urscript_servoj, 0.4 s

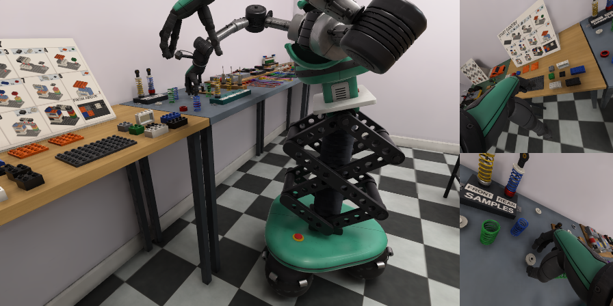R joints 122 12 -117 86 74 -83 115, 601 -38 828, 0 -1 -100, 77 -64 0, 39, tips 15 20 124, 24 74 125, 7 74 125, -10 40 66, -22 39 59. L joints 120 114 -68 130 92 -89 27, 362 432 1021, -1 -1 -100, -98 -19 1, 96, tips 15 12 123, 21 -106 124, 4 -106 125, -13 -107 122, -28 -104 102. Torso joints 149. Base. Camera 90 1010 1042, 28 -87 -41, -95 -30 -3
servoj([2.1278, 0.2097, -2.0342, 1.5082, 1.2922, -1.4563, 2.0137]) # right
rq_move(151) # right
set_thumb([0.015, 0.020, 0.124]) # right
set_index([0.024, 0.074, 0.125]) # right
set_middle([0.007, 0.074, 0.125]) # right
set_ring([-0.010, 0.040, 0.066]) # right
set_little([-0.022, 0.039, 0.059]) # right
servoj([2.0859, 1.9875, -1.1901, 2.2726, 1.6060, -1.5465, 0.4753]) # left
rq_move(0) # left
set_thumb([0.015, 0.012, 0.123]) # left
set_index([0.021, -0.106, 0.124]) # left
set_middle([0.004, -0.106, 0.125]) # left
set_ring([-0.013, -0.107, 0.122]) # left
set_little([-0.028, -0.104, 0.102]) # left
set_torso([0.149])
set_base([0.000, 0.000, 0.0000])

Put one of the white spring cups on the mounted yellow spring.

servoj([2.0982, 0.2056, -2.0461, 1.5019, 1.2679, -1.4398, 2.0295]) # right
rq_move(186) # right
set_thumb([0.015, 0.027, 0.124]) # right
set_index([0.024, 0.066, 0.125]) # right
set_middle([0.007, 0.067, 0.125]) # right
set_little([-0.021, 0.039, 0.059]) # right
servoj([2.0847, 1.9846, -1.1909, 2.2710, 1.6046, -1.5462, 0.4765]) # left
set_base([0.000, 0.000, -0.0001])
